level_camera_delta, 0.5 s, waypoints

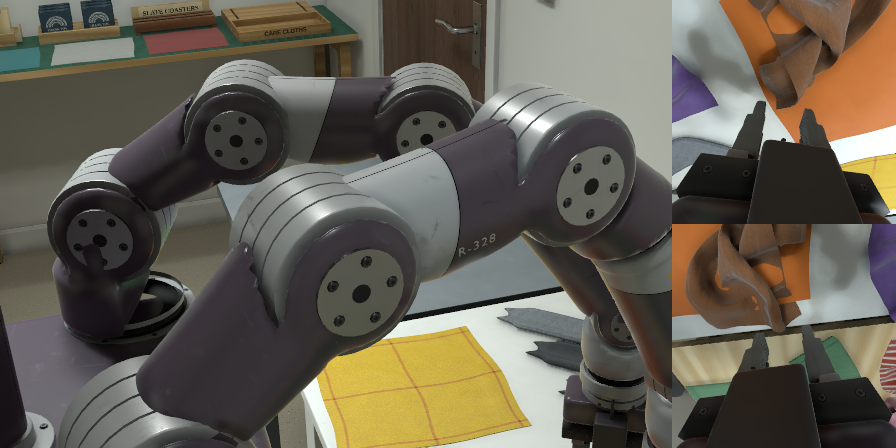R 272 678 639, 0 100 1, 95 0 32, 42. L 257 706 790, 0 100 0, -95 0 31, 43. Base. Camera 766, -2 43 90, 100 5 0

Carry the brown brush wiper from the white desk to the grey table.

R500500500 L502502499500505500500 B500500500
